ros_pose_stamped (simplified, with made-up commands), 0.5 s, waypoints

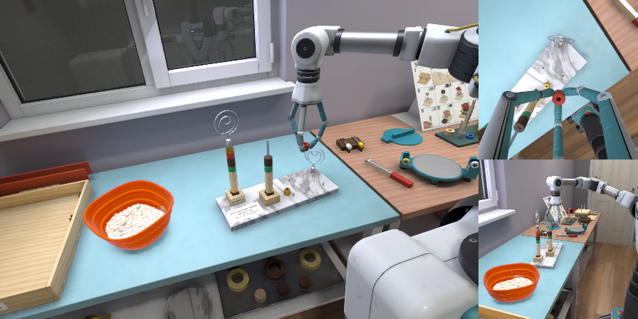R 604 -128 201, 0 0 -100, -95 -30 0, 20, tips 0 -15 199, 14 8 199, -15 9 199. Base. Camera -55 246 637, 82 -20 -53, -29 -95 -8
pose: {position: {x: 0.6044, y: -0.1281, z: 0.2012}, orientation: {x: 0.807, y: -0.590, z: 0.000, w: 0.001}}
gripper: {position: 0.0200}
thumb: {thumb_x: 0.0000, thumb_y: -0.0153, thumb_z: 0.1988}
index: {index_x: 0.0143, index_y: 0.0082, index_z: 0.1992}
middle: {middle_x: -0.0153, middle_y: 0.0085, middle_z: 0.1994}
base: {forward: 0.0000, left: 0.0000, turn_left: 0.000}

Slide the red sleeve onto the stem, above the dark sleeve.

pose: {position: {x: 0.6060, y: -0.0079, z: 0.2802}, orientation: {x: 0.807, y: -0.590, z: -0.001, w: 0.000}}
gripper: {position: 0.0050}
thumb: {thumb_x: 0.0000, thumb_y: -0.0070, thumb_z: 0.1960}
index: {index_x: 0.0025, index_y: 0.0008, index_z: 0.1952}
middle: {middle_x: -0.0030, middle_y: 0.0019, middle_z: 0.1952}
base: {forward: 0.0000, left: -0.0002, turn_left: 0.000}
